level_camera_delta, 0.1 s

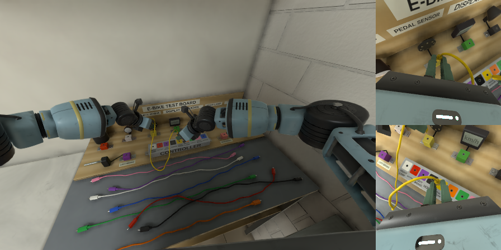R -40 435 433, -52 78 34, 55 0 83, 12. L -197 438 516, 26 78 58, 91 0 -41, 12. Base. Head -4 40. Camera 523, 0 64 77, 100 0 0

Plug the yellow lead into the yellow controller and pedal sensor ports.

R500500500500500500488 L500501499500500500488 B500500500 E500499
